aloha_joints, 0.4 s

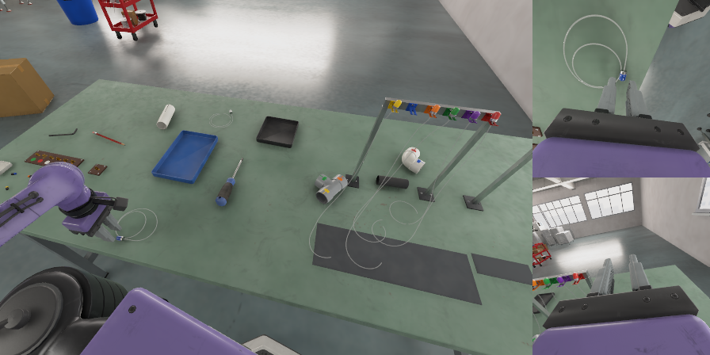R joints 76 77 111 104 -149 -21 -113, 676 -365 355, 98 18 0, 18 -98 0, 30. L joints 97 135 73 128 -70 -101 131, 213 532 37, 0 0 -100, -96 -27 0, 22. Torso joints 753. Base. Head 25 50. Camera 120 33 615, 58 27 -77, 42 -91 0
[1.686, 2.360, 1.280, 2.237, -1.220, -1.760, 2.287, 0.23, 1.330, 1.348, 1.942, 1.818, -2.608, -0.361, -1.965, 0.31, 0.753, 0.000, 0.000, 0.000, 0.436, 0.872]

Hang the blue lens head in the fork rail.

[1.720, 2.355, 1.190, 2.217, -1.302, -1.704, 2.263, 0.23, 1.324, 1.349, 1.945, 1.818, -2.618, -0.359, -1.957, 0.31, 0.754, 0.000, 0.000, 0.000, 0.436, 0.871]
